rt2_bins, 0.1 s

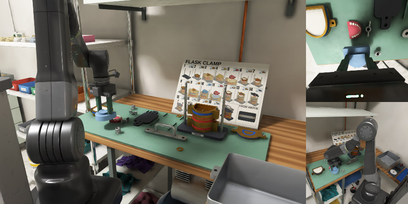R 454 45 92, 0 0 -100, -32 -95 0, 47. Base. Camera -401 -358 448, 92 20 -33, 20 -98 -2

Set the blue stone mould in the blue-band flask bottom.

0 121 113 140 128 128 128 169 128 128 128
